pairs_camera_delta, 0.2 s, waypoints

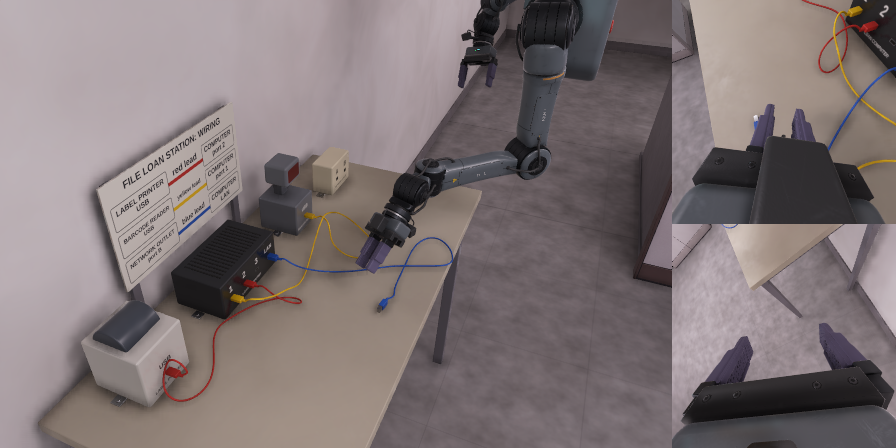R 475 -481 1894, -20 98 -2, -73 -13 67, 94. L 74 96 1314, -51 85 -9, -58 -27 77, 28. Base. Camera 1708, 0 -82 -58

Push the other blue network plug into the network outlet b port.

R: position x=+0 y=+0 z=+0 rotation rx=+0.2 ry=-0.1 rz=-0.4 | L: position x=+16 y=+12 z=-5 rotation rx=+5.8 ry=-6.7 rz=-3.5 | base forward=+0 left=+0 turn_left=+0.0
